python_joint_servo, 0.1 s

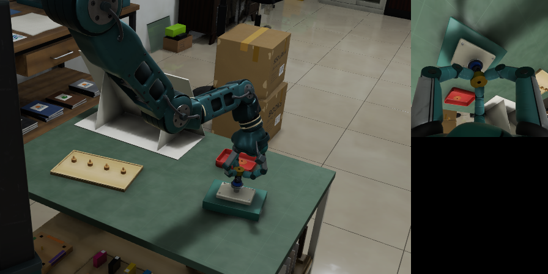R joints -12 33 57 -26 -79 -111, 558 79 101, -12 17 -98, -57 79 21, 23, tips 0 -21 134, 16 9 134, -17 10 135. Torso joints 831. Base. Camera -297 -812 871, 56 68 -47, 80 -60 7
arm.servo_j([-0.205, 0.569, 1.002, -0.452, -1.380, -1.944])
arm.gripper.move(0.023)
arm.move_thumb(0.000, -0.021, 0.134)
arm.move_index(0.016, 0.009, 0.134)
arm.move_middle(-0.017, 0.010, 0.135)
torso.move(0.831)
base.move(0.000, 0.000, 0.000)

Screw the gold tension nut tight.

arm.servo_j([-0.209, 0.625, 0.904, -0.484, -1.585, -1.454])
arm.gripper.move(0.008)
arm.move_thumb(0.000, -0.008, 0.127)
arm.move_index(-0.001, -0.001, 0.122)
arm.move_middle(0.001, -0.001, 0.120)
